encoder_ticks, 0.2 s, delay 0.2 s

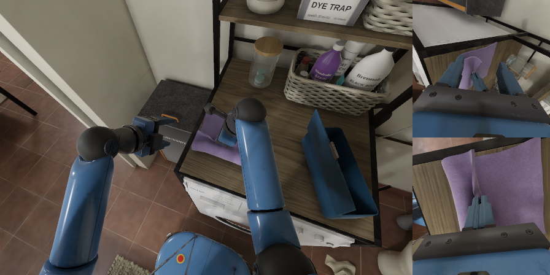R joints -27 18 88 14 -90 118, 554 70 987, 9 34 -94, 100 -1 9, 4. L joints 10 -21 137 15 -73 -102, 476 220 1075, 67 -14 -73, 74 0 67, 64. Torso joints 831. Base. Camera 255 -26 1555, 44 22 -87, 37 -93 -5
1740,2248,3050,2212,1026,3394,4,2160,1804,3603,2223,1218,890,64,831,0,0,2048

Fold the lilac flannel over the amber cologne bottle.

1739,2243,3048,2212,1035,3395,20,2159,1803,3606,2222,1217,891,64,831,0,0,2048
